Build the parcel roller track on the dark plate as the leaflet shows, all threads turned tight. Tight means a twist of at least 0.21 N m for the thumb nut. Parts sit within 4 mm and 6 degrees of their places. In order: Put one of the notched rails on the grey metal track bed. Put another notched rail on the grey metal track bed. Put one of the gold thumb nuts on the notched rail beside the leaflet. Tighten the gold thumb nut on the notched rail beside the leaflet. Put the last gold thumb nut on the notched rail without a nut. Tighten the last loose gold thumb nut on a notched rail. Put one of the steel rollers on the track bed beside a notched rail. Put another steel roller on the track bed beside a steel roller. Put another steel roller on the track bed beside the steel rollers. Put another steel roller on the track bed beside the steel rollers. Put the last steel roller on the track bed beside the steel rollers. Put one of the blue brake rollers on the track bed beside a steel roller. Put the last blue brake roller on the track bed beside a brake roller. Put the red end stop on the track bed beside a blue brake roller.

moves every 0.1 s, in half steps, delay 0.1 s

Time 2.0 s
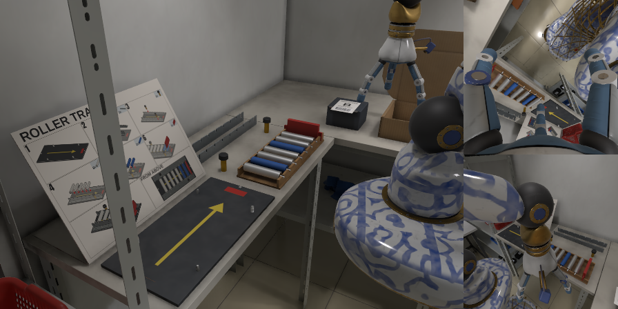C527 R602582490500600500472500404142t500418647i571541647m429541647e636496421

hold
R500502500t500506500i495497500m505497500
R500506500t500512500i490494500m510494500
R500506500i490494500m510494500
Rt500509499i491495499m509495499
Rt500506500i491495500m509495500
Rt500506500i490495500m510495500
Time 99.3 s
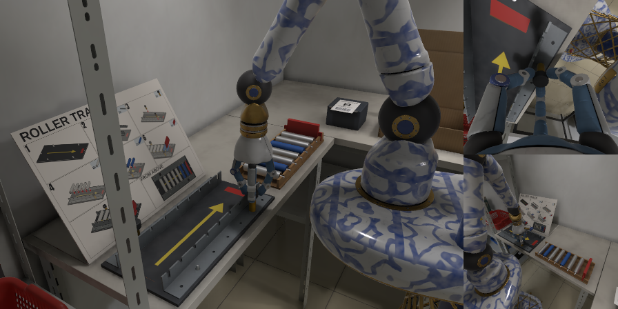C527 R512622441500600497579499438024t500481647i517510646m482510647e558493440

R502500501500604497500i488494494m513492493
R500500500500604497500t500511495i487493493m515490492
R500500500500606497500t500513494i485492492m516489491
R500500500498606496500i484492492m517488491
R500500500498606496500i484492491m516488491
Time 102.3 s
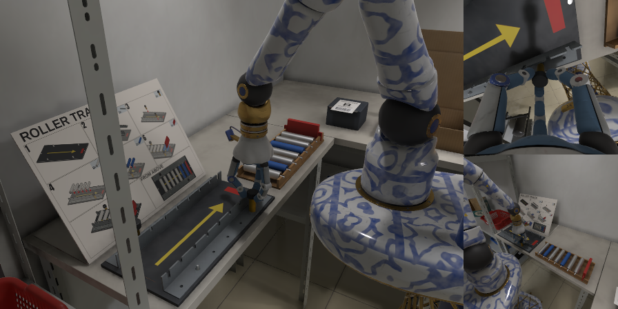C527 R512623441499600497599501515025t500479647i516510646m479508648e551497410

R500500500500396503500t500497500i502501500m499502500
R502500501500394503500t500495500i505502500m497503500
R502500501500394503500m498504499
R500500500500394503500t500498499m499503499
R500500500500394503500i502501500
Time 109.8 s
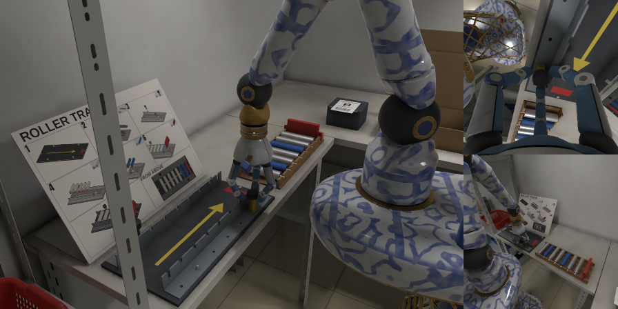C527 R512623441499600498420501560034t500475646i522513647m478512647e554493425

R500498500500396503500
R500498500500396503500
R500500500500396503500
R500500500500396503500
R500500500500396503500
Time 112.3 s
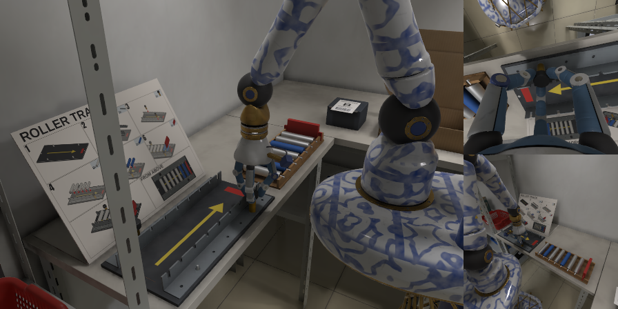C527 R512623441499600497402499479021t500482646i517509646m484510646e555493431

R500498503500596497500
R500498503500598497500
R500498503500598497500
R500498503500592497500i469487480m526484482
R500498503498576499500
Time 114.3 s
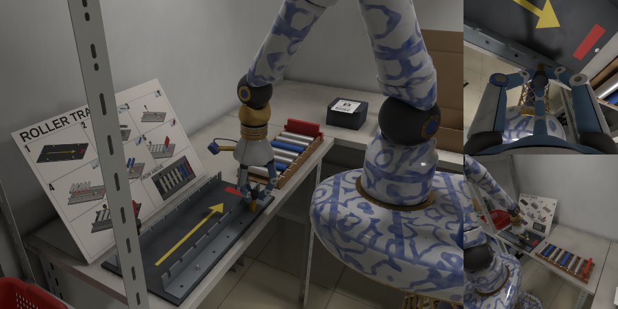C527 R512624440499600497560503580021t500481646i516509646m483508646e552495417

R500498503500550497500
R499496504500552500500
R501496506500552500500
R499498504500548500500i469492481m525481481
R501498506500530500500i467494481m523478482
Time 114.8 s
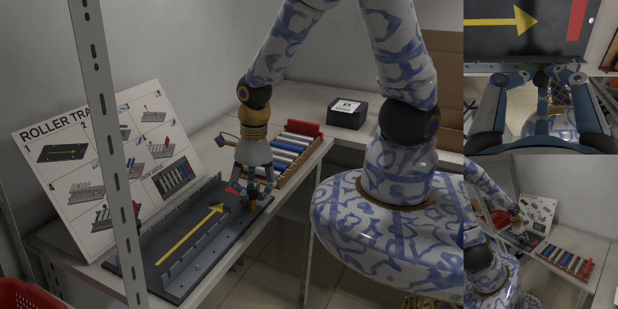C527 R512624440499600497590502543021t500482646i518504646m486513646e552496413

hold
Rt501522488i468497482m522474481
R502500501
Rt501522488i467499482m522473481
hold
Rt501522488i467500482m521472481
Rt501522488i466500482m521471480
hold
R502500501500508500500t501522488i466502482m520470480
R502500501500518500500
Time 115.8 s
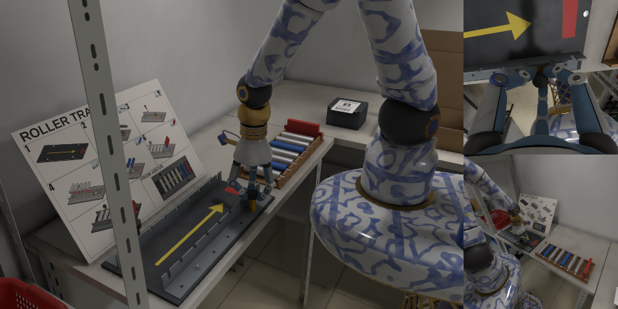C527 R512624441499600497594502535020t500482645i517504646m486513646e551497412

R500500500500526500500t501522488i466503482m519468480
R500500500500528500500
R500500500500520500500t501522488i466504482m518466479
hold
Rt501522487m519465478
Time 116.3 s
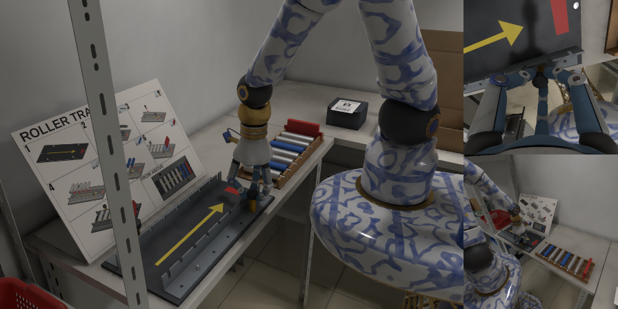C527 R512624441499600497598502518020t500482645i515505646m485514647e551497410

Rt501522488i468503483
R500500500500500500500t501522488
Rt501522488
Rt501522488
Rt501522488
Rt501522487
R500500500500500500500t501522487
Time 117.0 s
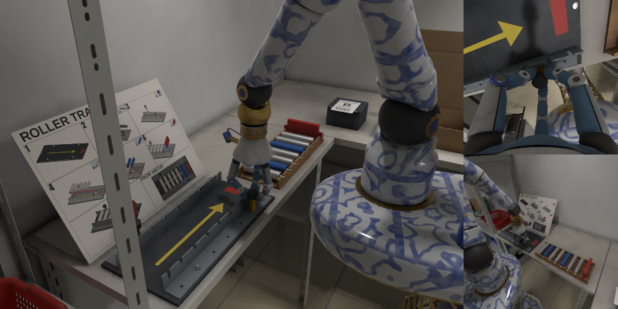C527 R512624441499600497598501518020t500482645i514506646m484514647e551497410

Rt501522488
Rt501523488i476494486
Rt501524487i500486499
Ri516489508m526474476
Rt500521489i505480499m525506490
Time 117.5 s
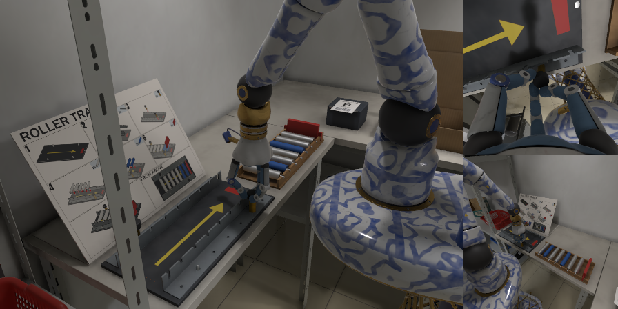C527 R511624441499600497598502518021t500484645i485514632m486487638e551497410

Ri504480499m522509494
Ri502484498m519505493
R503502502500496500500t500516491i505485500m516506495
R504502501500488500500t500505496i517493507m503513502
R504502501500482500500t500489501i531501513m488521508
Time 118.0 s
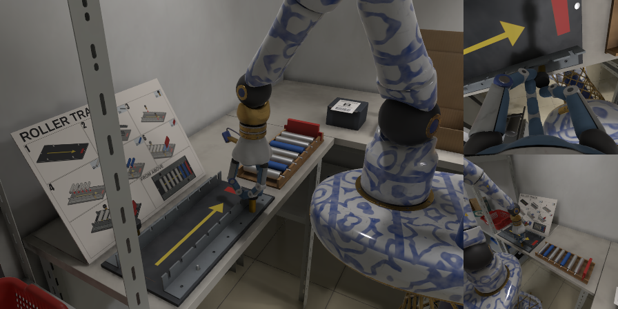C527 R511623441499600497598502519020t500484646i485514633m490485637e551497410

R504502501500482500500t500486501i534503514m482525509
R503502505500488500500t500487501i540505515m480527510
Rt500496499i545509514m487522505
Ri549509513m498509501
Rt500503499i548507510m503502500
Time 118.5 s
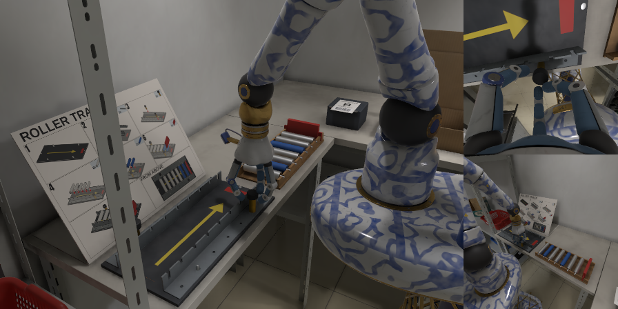C527 R513623440499600496596502529035t500471647i501517638m472512647e552496412

Ri508497501
Rt500499500i489494499
Rt500499501i484491499m502499500
hold
R500498497503500500500i494498499
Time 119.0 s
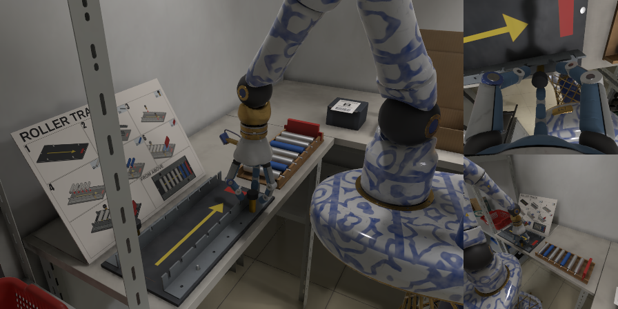C527 R512624441499600496595502530044t500472646i530516647m475515647e551497412

R499496494
R501494496506500499500
R501494496506500499500
hold
hold
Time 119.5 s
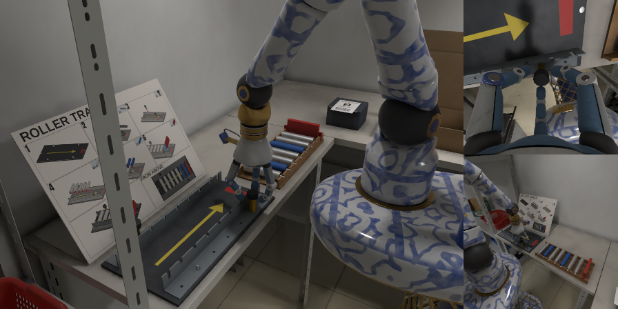C527 R512623440500600500595500530040t500472647i524514646m476514647e553496409

Rt500502500i499499500m501499500
Rt500503499i497498499m504498499
Rt500501500i500499500m501499500
Rt500501500i499500500
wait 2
Rt500502500m501499500
Rt500505500i496498500m505497500
Rt500505500
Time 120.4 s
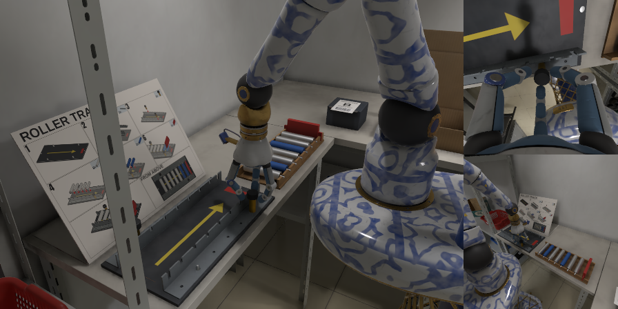C527 R512623440500600500595500530036t500475647i522513646m477513647e553496409

Rt500505500i496497500m505497500
Rt500505500i496497500m505497500
Rt500505500i501500500m505497500
Rt500501500m503499500
Rt500507496i490494495m509495495
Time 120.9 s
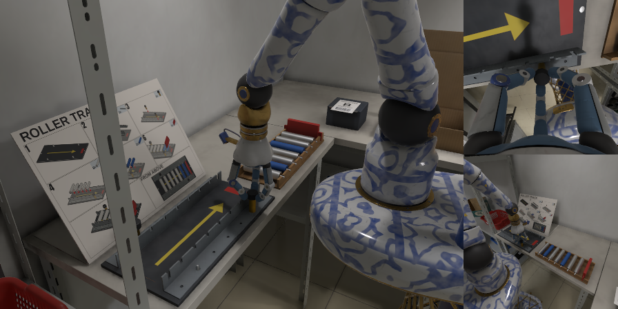C527 R512623440500600500595500530025t500481648i520512647m484509648e553496409

Rt500515492i479488489m518490488
Rt500517491i477486487m521488486
Ri479487488m520489488
R500498500500508500500
R500498500500520500500
R500498500500528500500
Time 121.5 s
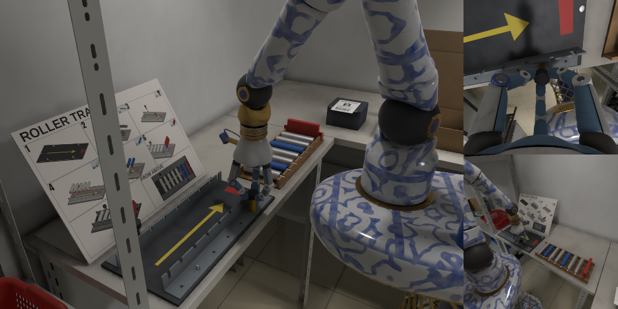C527 R512623440500600500596500527021t500483646i518511646m485509646e553497409

R500498500500530500500t500516492i478488488m519488488
R500498500500530500500t500519490i474488485m521486485
R500498500500530500500t500521488i470488482m523483483
R500498503500532500500t500522487i467488480m523481481
R500498503500532500500i467490481m521480482
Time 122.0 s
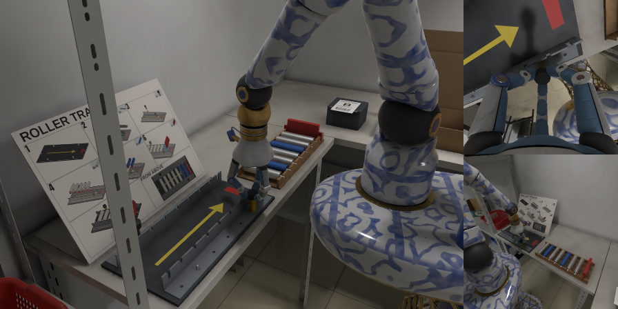C527 R512623439500600500600500501021t500483646i521507646m488511646e552498406

R500498503500522500500i466492481
Ri465493481m519478483
hold
R503498502500502500500t501522488i465495481m518476482
hold
R502498501500510500500t501522488i464496480m518475482
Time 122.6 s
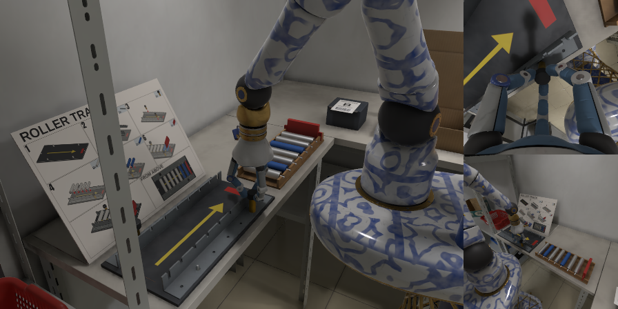C527 R512623439500600500599500486021t500483646i522505646m489512646e552498404

R502498501500520500500
R502498501500526500500t501522488i463497480m517473481
R502498501500526500500t501522488i463498480m517472481
R503498502500520500500t501522488i462500480m516470481
R504498501t502521488
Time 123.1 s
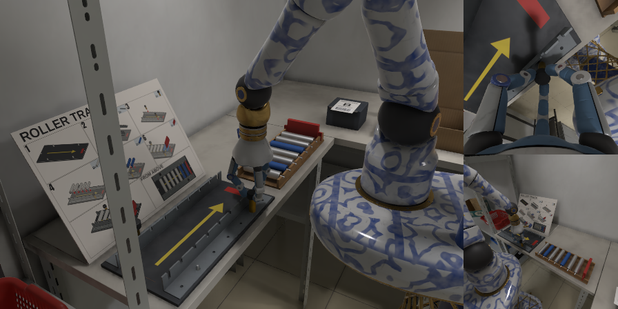C527 R512623439500600501596500471021t500483646i522504646m489513646e551499403

Rt502521488i461502480
Rt502521488m517471480
R500500500500500500500t502521488i460503479
Rt502521488m517471480
Rt502521488
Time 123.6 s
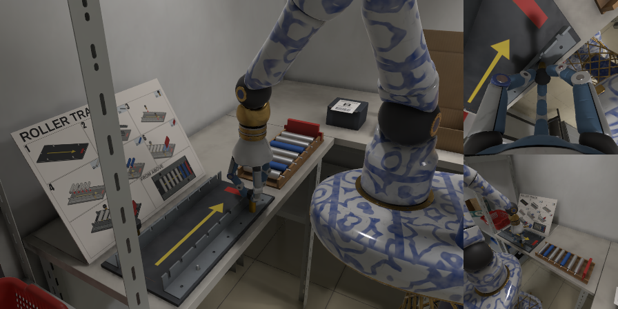C527 R512623440500600501595500469020t500483646i521507646m487510646e551499402

Rt502521488
Rt502521488m518472480
R507500495498500499500i471484481m524502488
Rm520506492
hold
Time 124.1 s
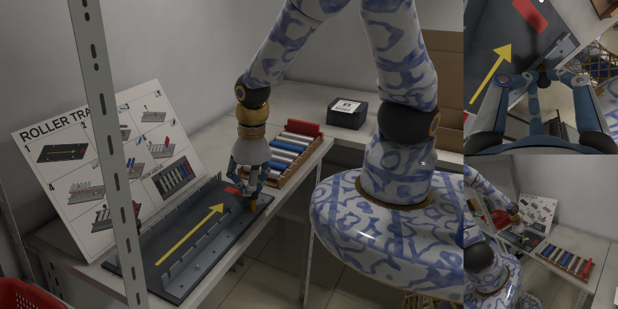C527 R511623441499600501595501469015t500487644i516511646m490489638e551499403

R506500489t500516490m518507492
Rt500514492i476485484m516503492
R507498488498494499500t500506497i489493494m507503497
R510498487498486499500t500498500i500500501m498501500
R509498489498480499500t500498500i501501500m497503500
R506500489500478497500t500498500m496503501
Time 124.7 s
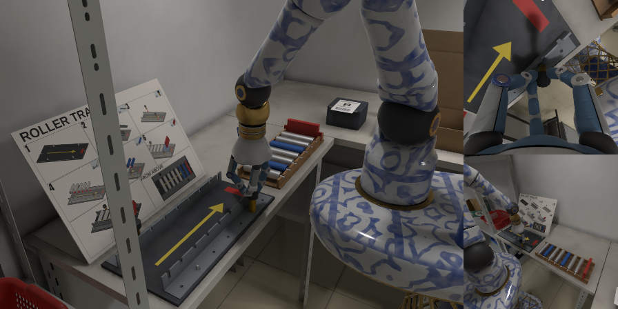C527 R511623441499600501596501473018t500485645i518510646m489488637e551499403

R504500495500484500500t500500499i500502499m496504501
R502500497500494500500t500499499i501503499m496503501
Rt500493500i505505499m490514505
Rt500491501i507505500m490516507
Rt500491501i505503500m492517507
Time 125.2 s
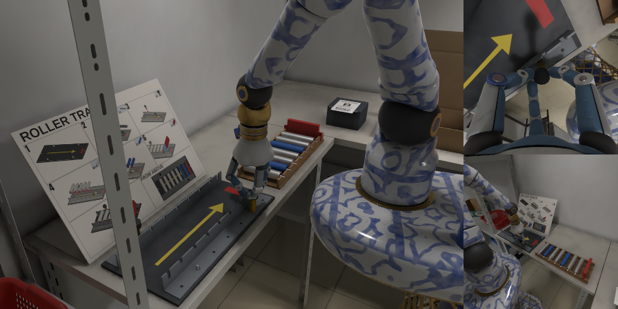C527 R512623439500600501599500483026t500479645i521513646m484494639e552498404

Rt500496501i501500500m496512504
Rt500498501i500499501m497509503
R499490502500496500500
R500478503500494500500
R502472507500480500500
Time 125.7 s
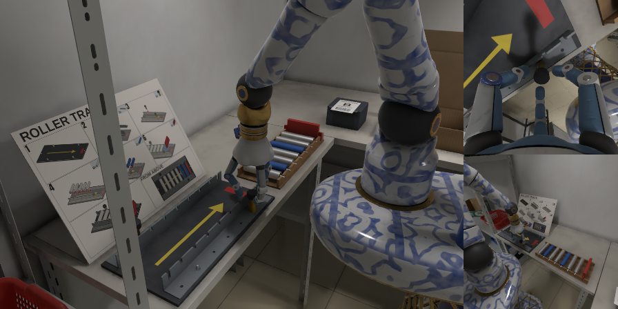C527 R512622440500600501599500484042t500471647i526515647m475513646e553498404

R503470512500462500500
R502474520500444500500
R504480524501428498500
R505486527501418498500
R503492528501414498500
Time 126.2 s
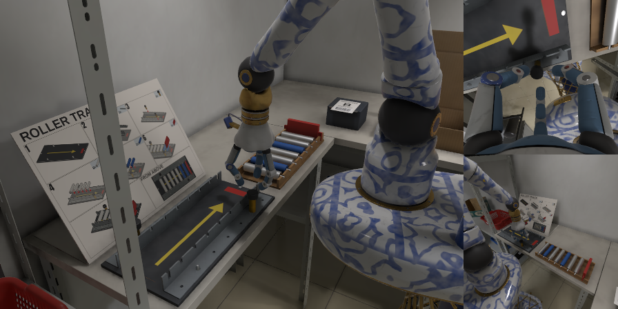C527 R513615443499600500597500526043t500471647i526515647m475514647e559493412

R503496528498414499500
R505500527498412499500
R506500528500412500500
R505500529501412498500
R505500529501414498500
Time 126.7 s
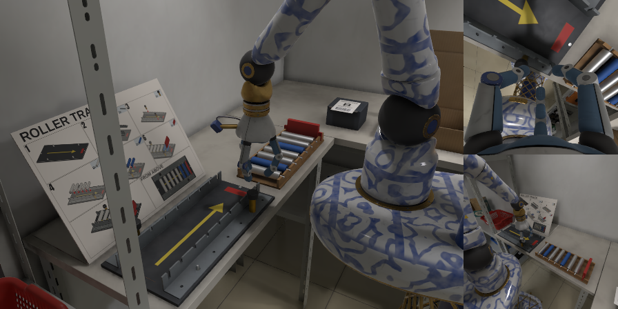C527 R514614451500600500546501589043t500471647i526515647m475514647e560492421

R503500528500412500500
R505500527500412500500
R505500527500412500500
R505500529500414500500
R505500529500412500500
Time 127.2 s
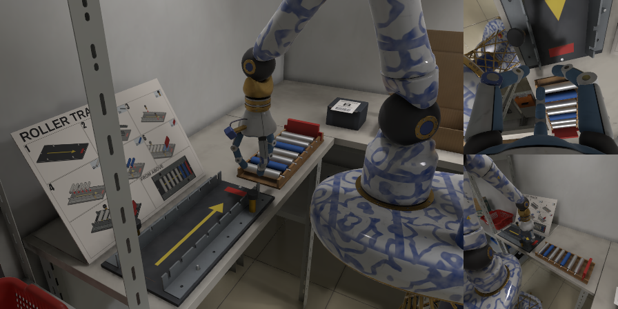C527 R515614458500600500466500594043t500471647i526515647m475514647e560491427

R505500527501412498500
R505500527501412498500
R505500527500412500500e493502512
R505500529500412500500e495502513
R503500528500414500500
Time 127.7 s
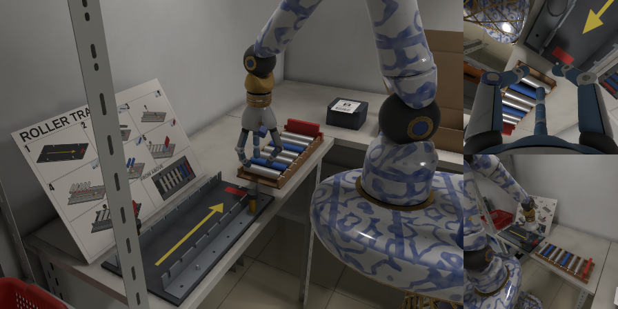C527 R516614466500600500408500539043t500471647i526515647m475514647e559492432

R506500528500412500500
R506500528501412498500
R503502528501412498500
R505506527500414500500
R506512525500418500500
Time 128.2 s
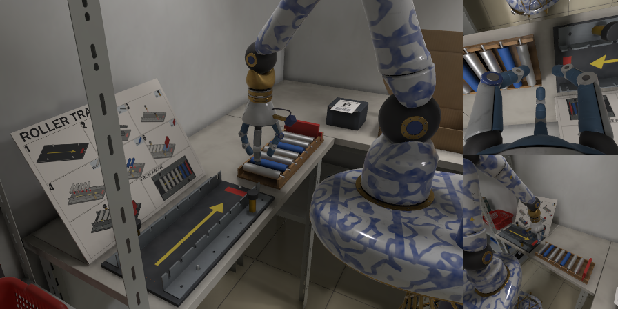C527 R518614474500600500409500458043t500471647i526515647m475514647e559492438

R503520522500430500500
R502526517500446500500
R503530510500466500500
R502528507500484500500
R500520503500494500500
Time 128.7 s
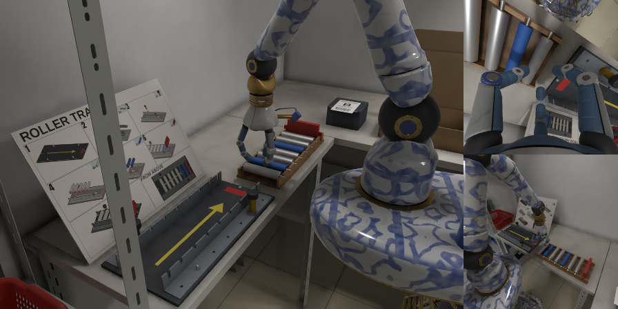C527 R519620479500600500447500415043t500471647i526515647m475514647e555495444

hold
hold
hold
hold
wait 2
R503510502
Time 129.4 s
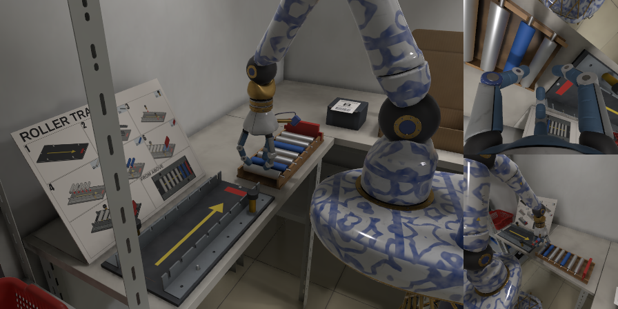C527 R519622479500600500449500414043t500471647i526515647m475514647e554496445

R506520505502500501500
R505528504
R503530502e477514510
R503530502500502500500e478514508
R502524501
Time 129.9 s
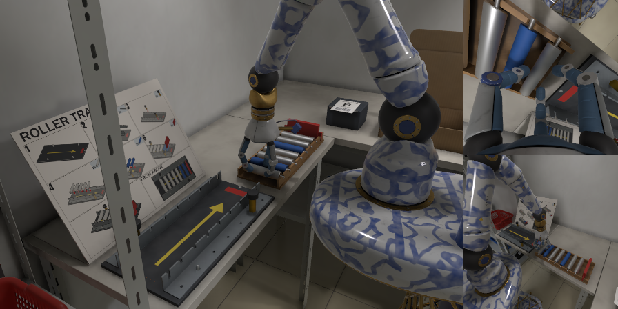C527 R520629480500600500449500414043t500471647i526515647m475514647e550498447

R500512500
R500504500
Rt500497501
Rt500501501i497498500m503499500
Rt500499501i495497500m505497500
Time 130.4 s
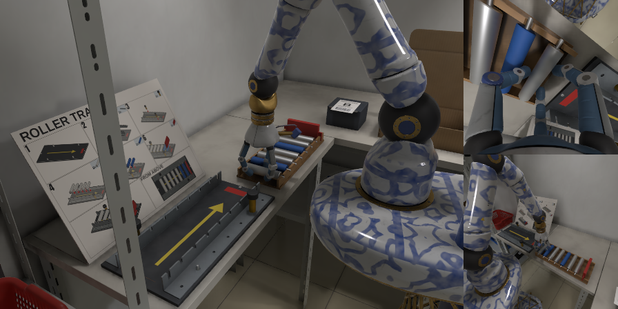C527 R520631480500600501448500414041t500473646i526515647m475514647e548500448

Rt500499500i495497499
Ri495497500m505497500
Ri495497500m505497500
Ri495497500m505497500
Ri494497499m506497499
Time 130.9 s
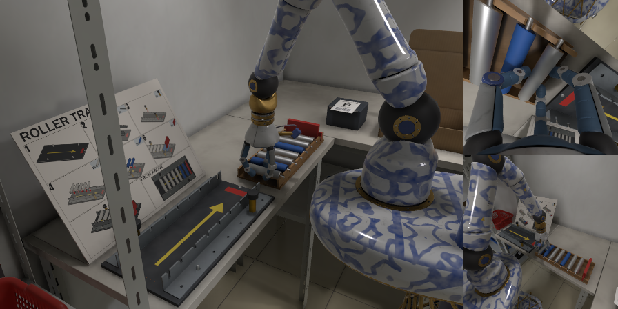C527 R520631480500600500448500414032t500473646i519512647m481511647e548500449

Ri494496499m506496499
Ri495496499m506496499
Ri495496499
Ri495496499m505496499
Ri495496499m506495499
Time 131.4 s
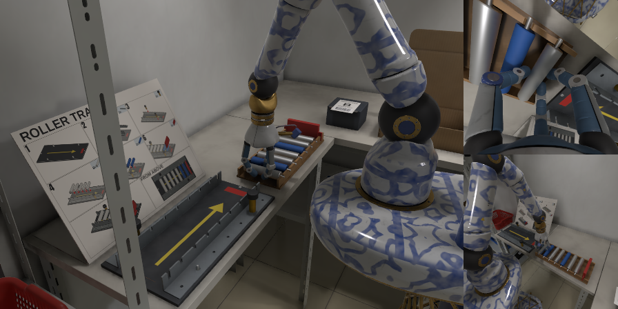C527 R520631480500600500448500414026t500472646i514510647m486510648e548500449

Ri495495499
Ri495495499m506495499
Ri494495499m506494499
Ri494494498m507494498
Ri493494498m507493498
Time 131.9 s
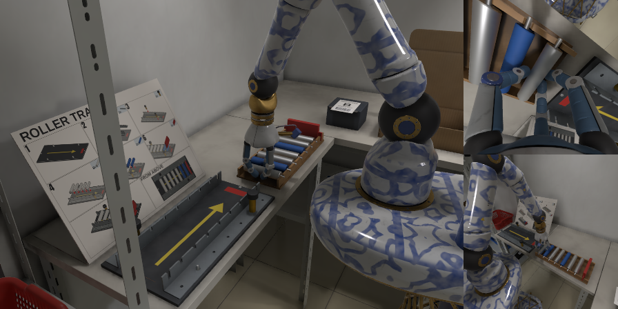C527 R519631480500600500448500414021t500472646i511509648m490509649e548500448

Ri493493498
Rt500509497i487490492m513489491
Rt500518493i478484482m523483481
Rt500525489i472480474m530479473
hold
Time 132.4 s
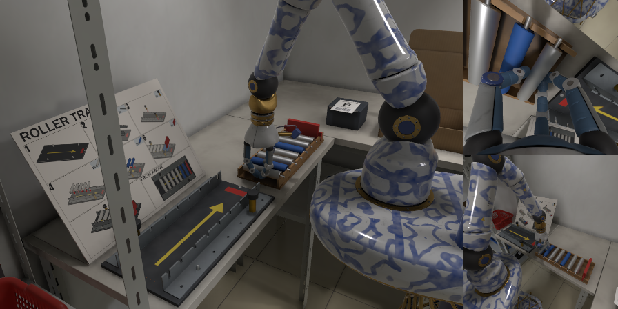C527 R519632480500600500448500414015t500473646i506507647m494507647e548500449

hold
R502486504
R502472504
R500452503
R498438499
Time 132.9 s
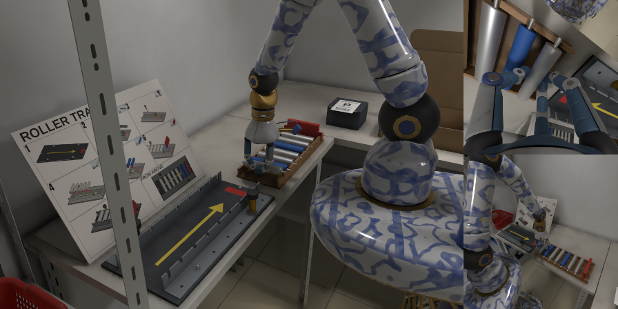C527 R520628480500600500448500414013t500473646i505507646m495507647e550498448

R491434485
R481442470
R462462448
R450482428
R441494416
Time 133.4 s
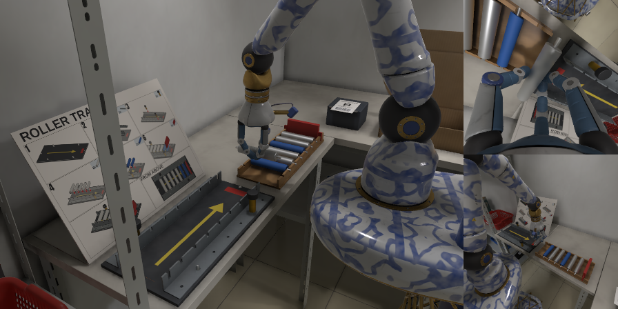C527 R514614472500600501448501414013t500473646i505507646m495507647e559493439

R441498410
R441500410
R441500410
R439498412
R439498412
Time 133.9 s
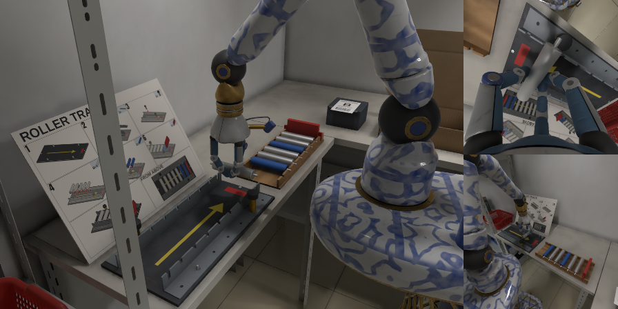C527 R498613448500600501448501414013t500473646i505507646m495507647e554494432

R441500413499498502500
R441500413e467518464
R441500413e466520463
R442500412e464522464
R442500412e464526464
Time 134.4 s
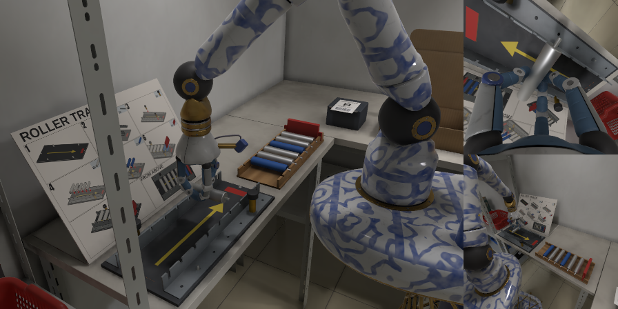C527 R481613424500600501449501414013t500473646i505507646m495507647e544499422

R442500412e466530463
R443500414e464534462
R445502418e464536464
R455516431e465536470
R467530451e469534475
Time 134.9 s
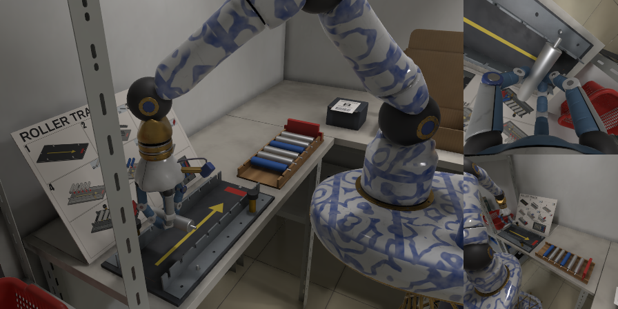C527 R465614401500600501449501414013t500473646i505507646m495507647e534508412

R483532476e478524486
R493526492e488514493
R500514500
R500506500497500500500
hold
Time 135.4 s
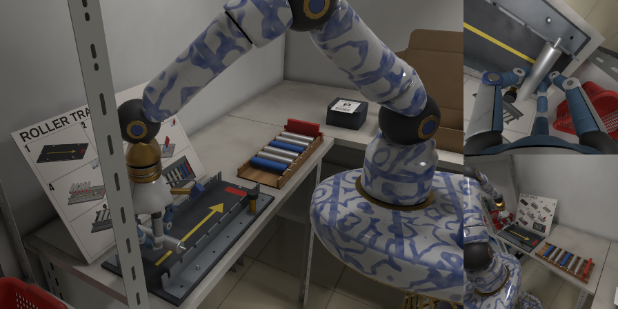C527 R462621396500600501449500414013t500473646i505507646m495507647e529514408

R502498501
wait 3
R500498500
hold
hold
R497502500503502505500
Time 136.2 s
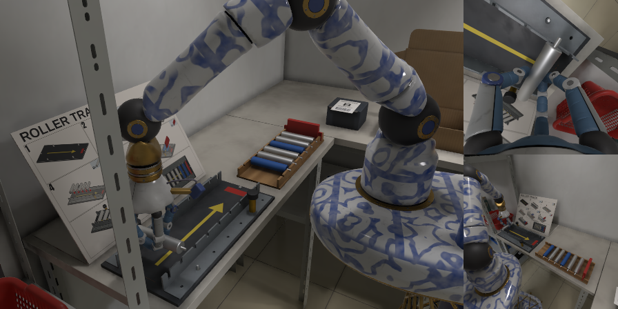C527 R462621396500600500449500414013t500473646i505507646m495507647e528514409

R494508501505502509500
R494510498505502509500
R496512499505502507500
R498510499
R501508498
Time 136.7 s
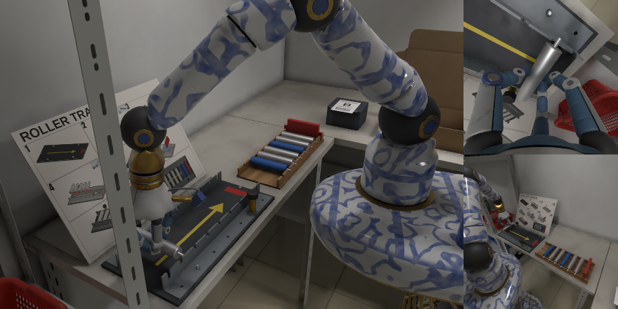C527 R461623396494600504448500415013t500473646i505507646m495507647e529514406

R503510500497500498500
R502516501497500495500
R499516502497500495500
R499514502498500496500
R499508502
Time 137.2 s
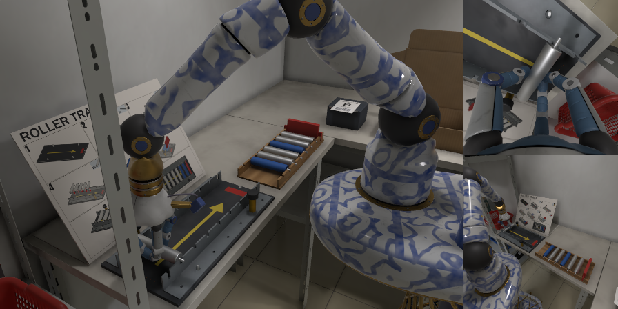C527 R461627396497600502448500415013t500473646i505507646m495507647e527516407

hold
hold
hold
R500502500t500513495i486490490m515489490
Rt500501500i499500500m501500500
Rt500499500i501500500m499500500
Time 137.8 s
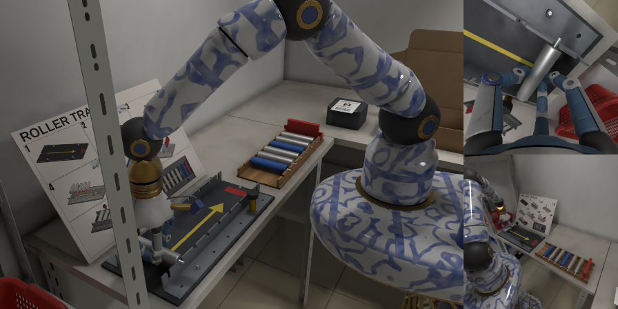C527 R461628396497600502448500415014t500472646i506507647m495507647e526517407

R502500501t500499500i501501500m499501500
Rt500499499i501500499m498500499
R502500504t500498499i502501499m498501499
Rt500492499i511504499m489504499
R502498504t500490501i519508500m480508499
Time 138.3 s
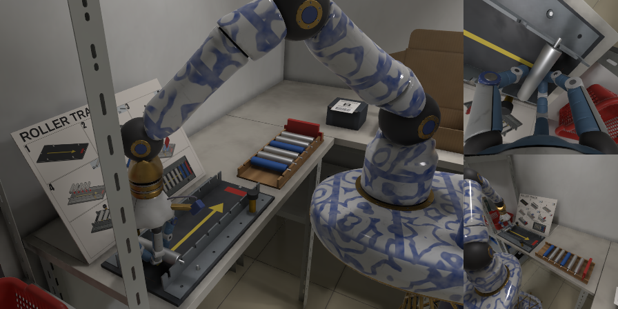C527 R461628396497600502448500415021t500469646i508509647m492509647e526517407

R502498504t500494500i521508499m477508498
R503500502t500500501i512504500m487504499
Rt500503500i504501500m496501500
Rt500504500i499499501m502499501
Rt500504500
